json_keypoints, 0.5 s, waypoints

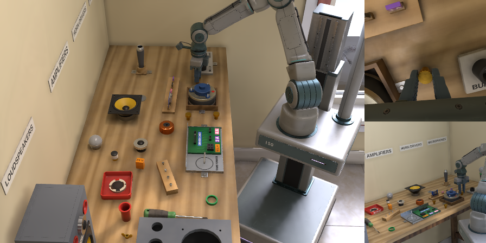R 26 -479 29, 0 0 -100, -96 -27 0, 23. Base. Camera 1470 295 1153, -66 -39 -64, -51 86 0
{"arm": {"points": [26.0, -478.8, 149.0, 46.5, -473.3, 28.9, 5.1, -485.1, 29.1]}, "base": [0.0, 0.0, 0.000]}

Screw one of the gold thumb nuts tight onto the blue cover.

{"arm": {"points": [36.9, -464.9, 214.6, 53.3, -464.6, 94.6, 20.0, -465.9, 94.7]}, "base": [0.1, 0.0, 0.000]}
